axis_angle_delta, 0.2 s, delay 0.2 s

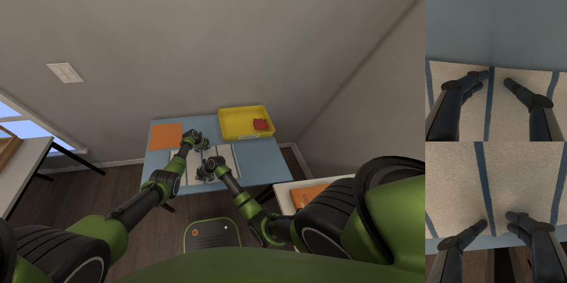R 416 -6 799, 0 -2 -100, -3 -100 2, 32, tips 0 -24 146, 12 24 147, -12 26 147. L 642 -10 800, 18 4 -98, -1 -100 -5, 29, tips 0 22 146, 12 -19 146, -12 -30 147. Base. Head -8 56. Camera 101 -11 1698, 55 -8 -83, -14 -99 0

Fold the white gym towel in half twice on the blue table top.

right position: 0.0 -0.1 -0.3; rotation: -0.06 0.98 0.17 0.2; gripper: 1.2; thumb: 0.0 0.7 0.0; index: 0.0 -0.5 0.0; middle: 0.0 0.2 0.0
left position: -0.1 0.2 -0.4; rotation: -0.06 1.00 0.00 0.2; gripper: 1.9; thumb: 0.0 -0.8 0.0; index: 0.0 0.6 0.0; middle: 0.0 0.0 0.1
base: 0.0 0.0 0.0
